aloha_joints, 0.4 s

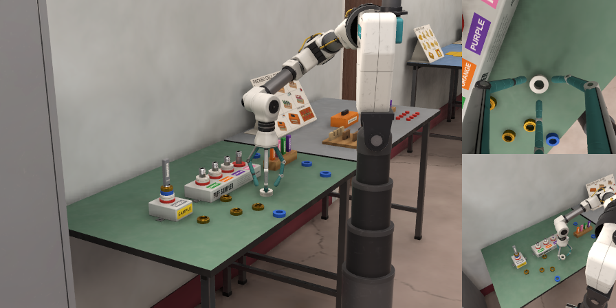R joints 49 67 -84 111 -118 66 75, 343 -282 35, 0 0 -100, -90 44 0, 64, tips 0 -38 199, 33 19 199, -33 19 199. Torso joints 473. Base. Camera 181 1844 795, 13 -95 -29, -99 -13 -2
[0.850, 1.166, -1.467, 1.931, -2.068, 1.158, 1.314, 0.37, 0.000, -0.038, 0.199, 0.033, 0.019, 0.199, -0.033, 0.019, 0.199, 0.473, 0.000, 0.000, 0.000]

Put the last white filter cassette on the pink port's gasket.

[0.825, 1.143, -1.474, 1.890, -2.087, 1.127, 1.308, 0.31, 0.000, -0.034, 0.199, 0.029, 0.017, 0.199, -0.029, 0.017, 0.199, 0.473, 0.000, 0.000, 0.000]
